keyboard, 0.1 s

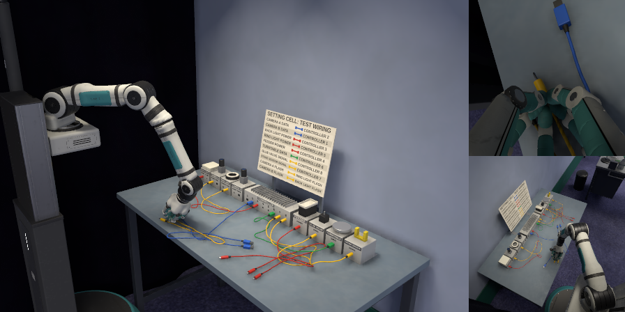R -282 910 1725, -44 79 43, 56 62 -55, 6, tips 0 -10 146, 11 -4 147, 8 8 146, -8 8 146, -11 -4 147. Base. Camera 1748, 0 34 94, 100 0 0

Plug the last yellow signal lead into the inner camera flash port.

> a1 r6 x6
